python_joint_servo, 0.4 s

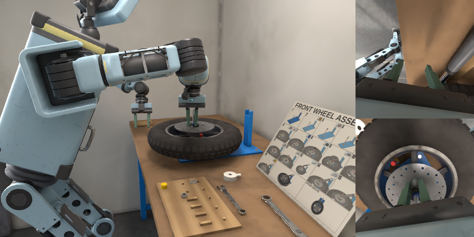R joints 124 6 -107 84 101 -76 9, 494 26 156, 0 0 -100, -92 39 0, 20. L joints 88 90 -88 123 100 -61 -76, 317 359 71, -9 -40 -91, 98 -19 -1, 57. Torso joints 419. Base. Camera 158 -994 449, 25 94 -25, 97 -26 -2
right.servo_j([2.171, 0.099, -1.861, 1.467, 1.760, -1.319, 0.154])
right.gripper.move(0.020)
left.servo_j([1.534, 1.569, -1.535, 2.148, 1.753, -1.070, -1.323])
left.gripper.move(0.057)
torso.move(0.419)
base.move(0.000, 0.000, 0.000)

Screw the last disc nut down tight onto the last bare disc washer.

right.servo_j([2.141, 0.108, -1.823, 1.469, 1.727, -1.349, -0.725])
